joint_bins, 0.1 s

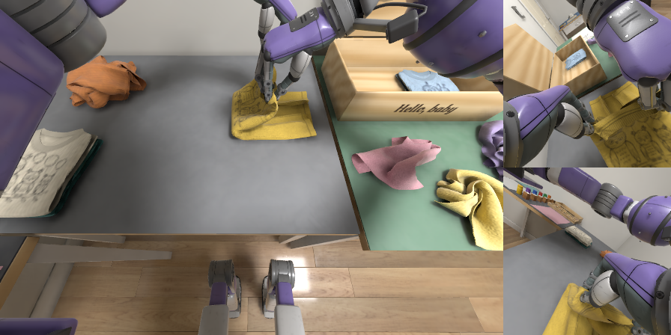R joints 112 45 -65 106 110 -67 -34, 482 -43 128, 0 17 -99, 0 99 17, 0, tips 14 39 125, 21 54 127, 4 52 125, -12 47 122. L joints 130 10 -83 55 107 -75 -37, 618 -44 129, -2 13 -99, -14 98 13, 0, tips 15 -41 125, 22 -53 126, 5 -52 125, -13 -47 122. Torso joints 278. Base. Head 0 62. Camera 188 0 360, 47 0 -88, 0 -100 0

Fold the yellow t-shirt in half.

122 134 129 128 132 130 118 0 128 128 128 128 128 128 128 128 128 128 128 128 127 120 126 121 125 129 130 1 128 128 128 128 128 128 128 128 128 128 128 128 128 128 128 128 128 128
